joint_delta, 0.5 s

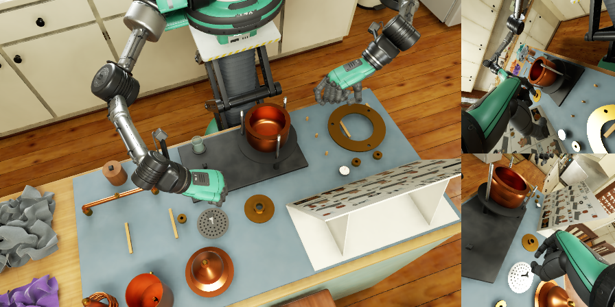R joints 67 44 -46 68 97 -88 -64, 560 -256 143, 0 2 -100, 17 98 2, 2, tips 16 34 122, 16 57 122, 6 44 73, -10 40 65, -21 39 58. L joints 68 55 -53 106 109 -74 -68, 458 122 208, 28 -16 -95, 30 95 -7, 36, tips 15 -12 111, 15 -82 112, 6 -44 75, -10 -40 66, -22 -39 59. Torso joints 312. Base. Camera 928 -279 929, -51 11 -85, 32 95 -7

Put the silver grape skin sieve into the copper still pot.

R529456491374479491418520t499488503i499516504m500500501r500500500l500500501 Lt500500500i500499500m500500500r500500500l500500500
